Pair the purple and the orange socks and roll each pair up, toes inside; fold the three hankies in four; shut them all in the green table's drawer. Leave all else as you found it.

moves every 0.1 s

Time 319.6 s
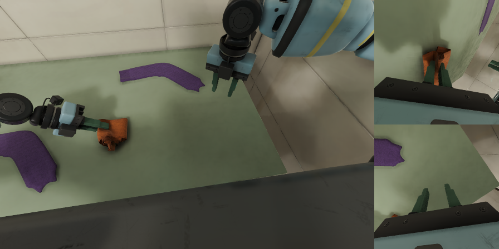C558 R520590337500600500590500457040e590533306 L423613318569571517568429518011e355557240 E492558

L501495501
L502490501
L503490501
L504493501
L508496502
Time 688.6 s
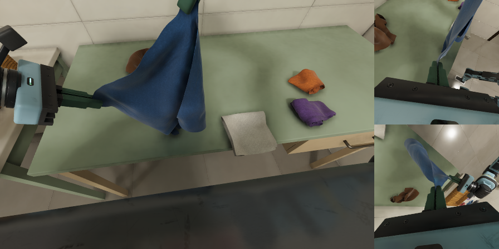C558 R491526317449586494454467418002e583517306 L441568309563570535541508409002e358565241 E492558

R504506494500497503500 L490489493497504507500
R504506494501498503500 L489488493496504508500
R504506494501498502500 L490487494496504508500
R504506495501497502500 L492488494496504508500
R503507496501497503500 L492488494496504508500
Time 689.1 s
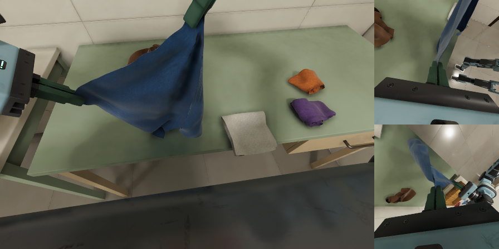C558 R493529314445583493459467415002e588521305 L435562305554580525533507406002e358559246 E492558

R503507495501497503500 L492487494496504508500
R504506495500498503500 L493486495497504508500
R504506494500498503500 L493485495497505508500
R504506494501497503500e511505496 L494485495496505508500
R504506495501497503500 L495485495496504508500
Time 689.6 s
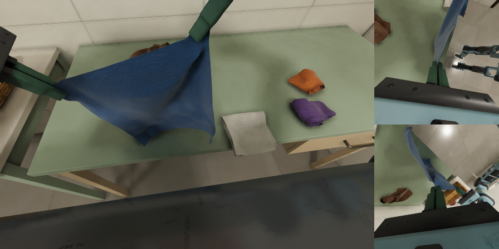C558 R495532312441581492464466413002e593526304 L432555303544588517526505403002e361552254 E492558

R504506495501498502500 L497485495496504508500e505482513
R504506495501498502500 L497485495496504508500e503476510
R504506494501497503500 L497484495496504508500e503474509
R504507495501497503500 L498484495496504508500e504475509
R504506495501498503500 L499482496497504507500e505474508
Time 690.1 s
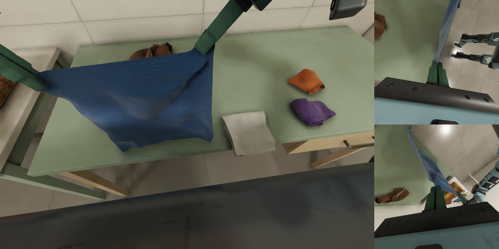C558 R497535309438578491470466411002e597530302 L430547300532595507518502402002e363540260 E492558

R504506495500498502500 L498484496497504507500e505474506
R502503497500498501500 L498490497e503485503
R501501499 L499496499499501502500e501494501
L499500500
hold
